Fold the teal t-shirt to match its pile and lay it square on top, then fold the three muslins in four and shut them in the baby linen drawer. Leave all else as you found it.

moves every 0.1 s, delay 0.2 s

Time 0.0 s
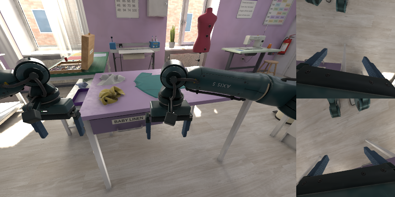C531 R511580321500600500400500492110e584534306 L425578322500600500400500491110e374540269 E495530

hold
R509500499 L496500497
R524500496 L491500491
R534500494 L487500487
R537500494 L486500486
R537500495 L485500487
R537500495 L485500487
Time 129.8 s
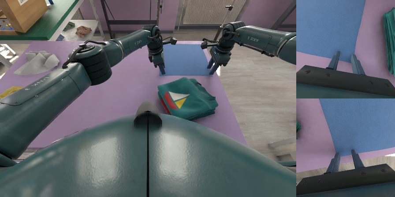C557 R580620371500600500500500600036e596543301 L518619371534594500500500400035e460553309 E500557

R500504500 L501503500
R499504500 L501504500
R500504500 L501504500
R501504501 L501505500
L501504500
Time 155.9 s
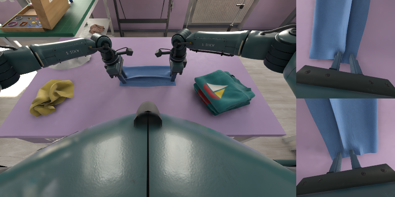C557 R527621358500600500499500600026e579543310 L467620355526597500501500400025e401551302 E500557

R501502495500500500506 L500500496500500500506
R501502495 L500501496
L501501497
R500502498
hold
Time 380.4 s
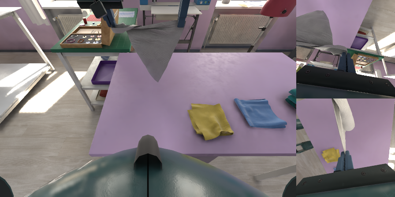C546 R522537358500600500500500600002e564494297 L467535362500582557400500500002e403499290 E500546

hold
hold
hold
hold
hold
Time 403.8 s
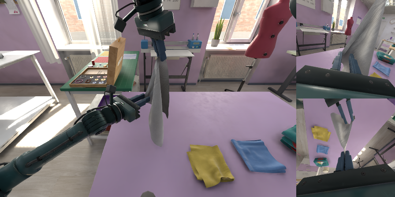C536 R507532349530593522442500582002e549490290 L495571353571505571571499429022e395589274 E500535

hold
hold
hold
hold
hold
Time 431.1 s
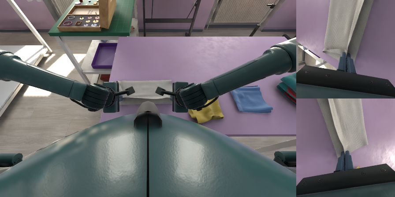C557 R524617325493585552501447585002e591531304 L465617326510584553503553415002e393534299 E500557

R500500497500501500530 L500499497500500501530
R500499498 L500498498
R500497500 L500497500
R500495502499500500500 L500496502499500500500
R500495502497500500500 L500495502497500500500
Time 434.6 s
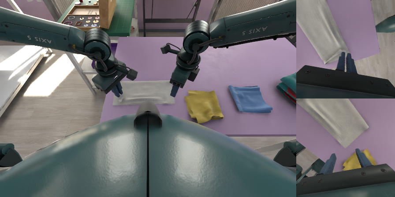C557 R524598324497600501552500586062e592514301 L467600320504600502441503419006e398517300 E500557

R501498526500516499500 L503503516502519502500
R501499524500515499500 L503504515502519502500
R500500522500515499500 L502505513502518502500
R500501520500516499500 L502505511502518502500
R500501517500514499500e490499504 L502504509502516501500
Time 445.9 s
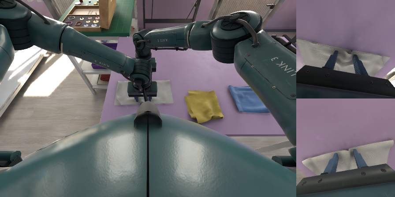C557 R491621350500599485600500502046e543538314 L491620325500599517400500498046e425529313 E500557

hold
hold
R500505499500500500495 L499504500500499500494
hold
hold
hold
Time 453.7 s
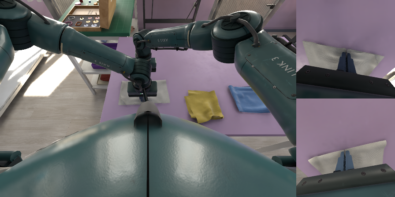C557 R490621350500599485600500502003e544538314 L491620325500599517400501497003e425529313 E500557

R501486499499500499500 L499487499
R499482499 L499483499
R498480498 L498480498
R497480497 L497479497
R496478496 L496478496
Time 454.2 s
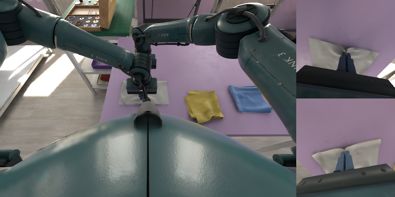C557 R491616350501599484600499502003e544535314 L491615324500599515400500498003e424526312 E500557

R494478495 L495478495
R493477494 L493478494
R491477492 L491477492
R489478490 L489478490
R487479489 L488479489
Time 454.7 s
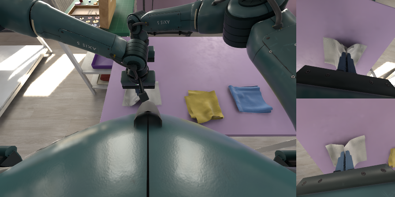C557 R488603347501599484600499502003e545528314 L488603322500599515400500498003e419519310 E500557

R486480489 L486481488
R485482488500501501500 L484482488e484484489
R483484487500501503500 L483484487500501503500e488486491
R482486486500500506500 L483486486500501506500e493487493
R481488486499500507500 L482488486499500507500e495488493
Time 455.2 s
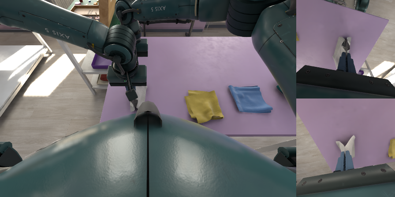C557 R481593341500599484600500501003e544521313 L481592316499599515400500498003e411511305 E500557

R481491487499500507500 L481491486499500507500
R481493487500500507500 L481493487500500507500
R482495487500500507500 L482495487500500507500
R484496488500500507500 L484497488500500507500
R485498489500500507500 L484498489499500507500
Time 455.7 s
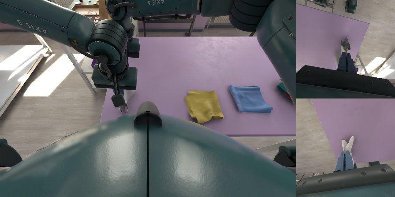C557 R471587334489598484599512501003e544518312 L471587309488598515401488499003e408505302 E500557

R486500491500500507500 L486499491499500507500
R487501492500500507500 L488500492500500507500
R489501493500500507500 L490501493500501508500
R491501494500500508500 L491502494500500508500
R493502496500501508500 L492502495500500507500
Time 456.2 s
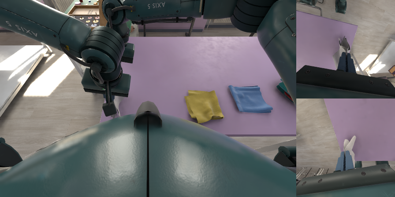C557 R464587329478596484597522501003e546519313 L464586304477596515403477499003e408503301 E500557

R495502497500501507500 L494502496500500506500
R497501498 L497501498500500504500
hold
hold
R500500500
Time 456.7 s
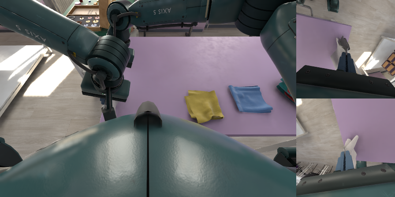C557 R461587327467593484594534500003e549521313 L461587302466593515406466499003e412502302 E500557

hold
hold
hold
hold
hold
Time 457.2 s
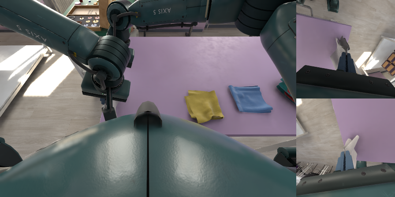C557 R461587327467593484594533500003e549521313 L461587302466593515406466500003e412502302 E500557

hold
hold
hold
hold
hold
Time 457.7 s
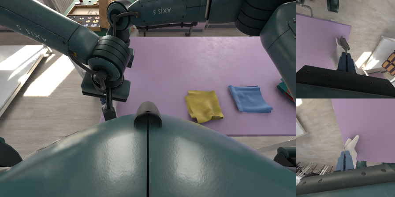C557 R461587327467593484594533500003e549521313 L461587302466593515406466500003e412502302 E500557

hold
R501503500500500502500 L502504500500500502500
R502506500500500504500 L503508500500501503500
R504509500500500505500 L505510500500501504500
R505510500500500504500 L505510500500500504500
R507510500500500503500 L507510500500500503500
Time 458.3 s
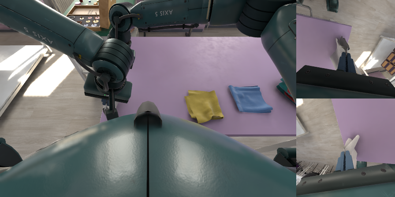C557 R461589327465592484593536500003e551522314 L461589302464592515407464500003e415503304 E500557

R509509500500500504500 L509509500500500503500
R511508501500500504500 L511507500500500504500e523502507
R513507500500499504500 L513507500500500504500
R515506500500499503500 L514506500500500503500
R516506500500500503500 L515506500500500503500
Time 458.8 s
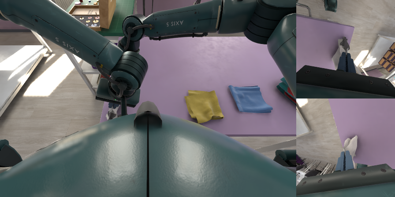C557 R465594327458589484591542500003e558526314 L465593302458590515409458500003e425506308 E500557

R517505500500500504500 L517505500500500504500
R517505500500500504500 L517505500500500504500
R517505501500500503500 L517505500500500503500
R517506500500500502500 L517506500500500502500
R517507500 L517506500
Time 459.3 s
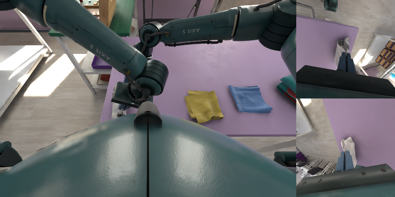C557 R473597327452586484588548501003e568529313 L474597302452587515412452500003e438509310 E500557

R517507500 L517506500
R517508500e513501496 L517508501
R516508500e512500496 L516509501
R516509501 L516509501
R516510500 L516509500
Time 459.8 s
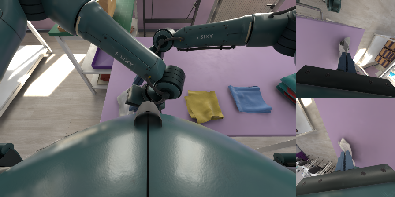C557 R482600327451586484587550501003e577531311 L483600302451586515413450500003e447513311 E500557

R516510500 L516510500
R516510500 L515511500
R515511500 L514511500
R514512500 L514511500
R512511500 L513511500
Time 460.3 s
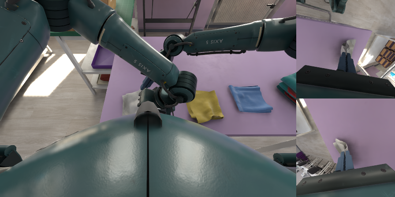C557 R491604327451586484587550501003e583533308 L491605302451586515413450500003e455518311 E500557

R512511500 L512512500
R511511500 L510512500e508516500
R510512500 L509511500e505520501
R509511500 L509511500
R508511500 L508511500
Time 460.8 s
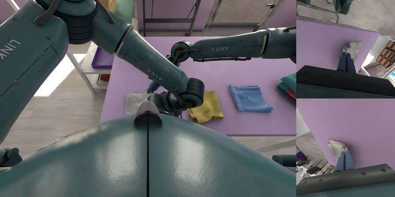C557 R497611327451586484587550501003e588536306 L497611302451586515413450500003e462524310 E500557

R507510500 L507510501
R506510500e502502499 L506510500e504514499
R506509500e503505498 L505509500e502517500
R505507501 L504508500e500516500
R503504501
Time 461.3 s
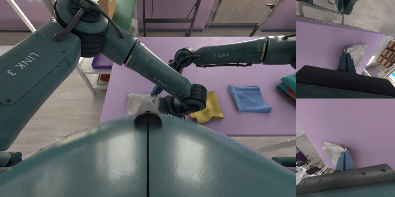C557 R501616327451586484587550501003e590538305 L501616302451586515413450500003e465531310 E500557

L501502500
hold
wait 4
R499500500
hold
hold
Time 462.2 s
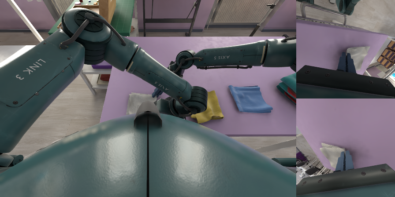C557 R502618327451586484587550501003e590540305 L503618302451586515413450500003e464535310 E500557

hold
R499498500500500500527 L499498500500500501527
R498497499500501500500 L497496500501500501500
R498496499 L497495500501500500500
R499497500500500498500 L498496501500500498500
R503498500500500496500 L503498501500500496500
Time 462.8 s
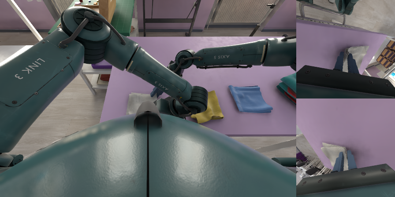C557 R502617327451586484587550500017e590540305 L502617302450585516414450500018e464535310 E500557

R507499500500500494500 L508499500500499494500
R512499500500500492500 L511500500500499492500
R514500500500500491500 L513500500500500491500
R515500500500500490500 L515500500500501490500
R516499500500500489500 L517499500500500489500
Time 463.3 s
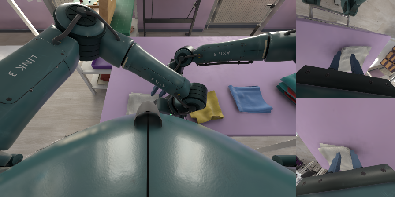C557 R505616327459590484591541500030e589536306 L505616302459590515409459499030e462534311 E500557

R516496500500500488500 L516496501500500488500
R516493500499500488500 L516493500500500488500
R514489500500500489500 L514489500501500489500
R511485500500500490500 L512485500500500490500
R508479500500500490500 L508480500500500490500
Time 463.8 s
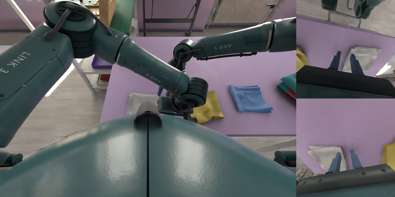C557 R513615327478596484598522500030e587530307 L513614302478596516403478500030e458533312 E500557

R505477500500500490510 L505477500500500491510
R502481501500500494500 L501482500500500494500
R501488502 L498489499
R502492503 L495492499
R503491504 L493491498
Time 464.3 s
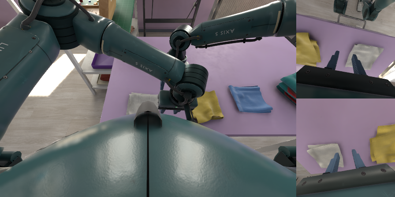C557 R517605328492598485600508500040e584521307 L516605302492598516400492500040e452528313 E500557

R504490505 L490490498
R505490505 L488490499
R507490506e503492497 L485489500
R509489507 L482489499500499500500
R511488507501497499500 L479489500501497499500
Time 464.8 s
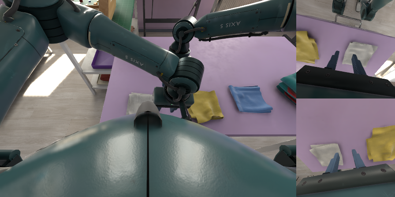C557 R518600330492598484600508500040e585519306 L511600301492598516400492500040e447525313 E500557

R511488507502494499500 L477489501501494498500
R512488508504490499500 L473489502502489497500
R514489508505487499500 L471489502502486496500
R516489507506485498500 L469490504503485496500
R516490508506485498500 L468491505503484496500
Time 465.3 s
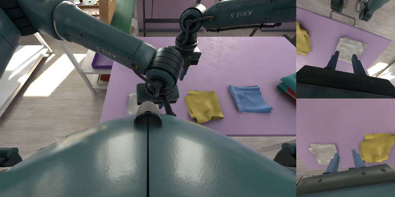C557 R524594334494599488599507511040e588515304 L499594302493598517401496488040e434521313 E500557

R517491508506485498500 L465492507503484495500
R517492508506486498500 L465493508503484495500
R516493508506486498500 L466494510503485496500
R516494507505486498500 L466496511502484496500
R515496507505486498500 L467497512502484496500
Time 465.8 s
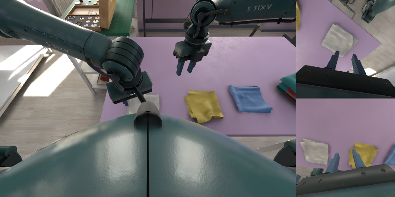C557 R532590338499600497594502535040e593513300 L484590305497598520407505463040e413518308 E500557

R514497507506485498500 L468499513503485496500
R513498506506485499500 L470500515503485495500e467502478
R512499505506486499500 L473501516503484495500
R511500504506486498500 L476502516503484496500
R509501504506485498500 L478503516503485496500
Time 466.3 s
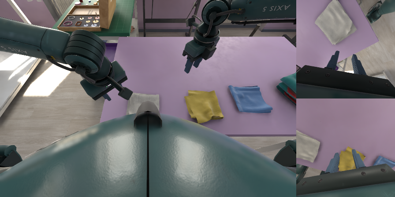C557 R540588341501600508580494560040e599513296 L465589312499597525424515437040e393520298 E500557

R507502503505485498500 L481503516503485495500
R506503503505486499500 L483504515503485495500
R505503502504489499500 L486504514502488497500
R504502502504492499500e504499496 L489504512502491498500
R502501501e501497498 L493502508501495499500
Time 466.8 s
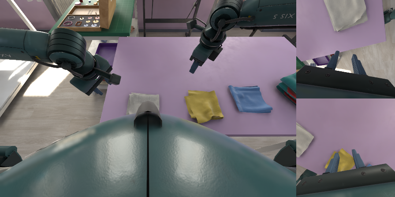C557 R544588343500598518562486577040e603514293 L455591320500596529445524420040e383523289 E500557

hold
R500500500500500500500 L500500500
R500500500
hold
hold
B498499500
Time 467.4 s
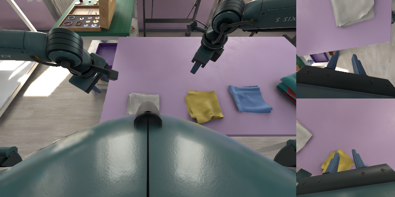C557 R545589344500598521557483580040e605513291 L452591323499595530450526417040e381524288 E500557

B492496500
B483492500
B473487500
B464482500
B457478500
B450475500
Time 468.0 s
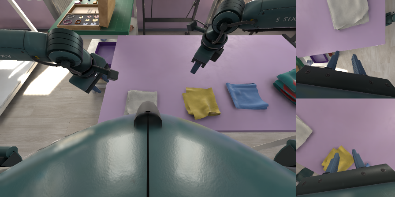C557 R545589343500598521557483580040e605513291 L453592323499595530450526417040e381524287 E500557

B445472500
B441470500
B438469500
B436468500
B436468501
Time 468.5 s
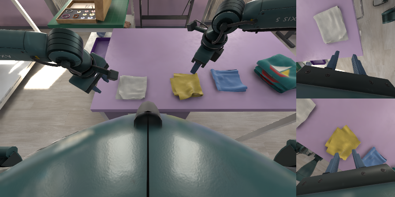C557 R545589343500598521557483580040e605513291 L453592323499595530450526417040e381524288 E500557

B437469501
B441470500
B446473500
B451475500
B458479500
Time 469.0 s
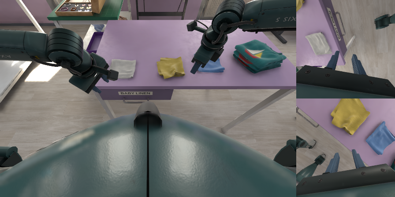C557 R545589344500598521557483580040e604513292 L452591323499595531450526417040e381524288 E500557

B465482500
B473487500
B483491500
B492496500
hold
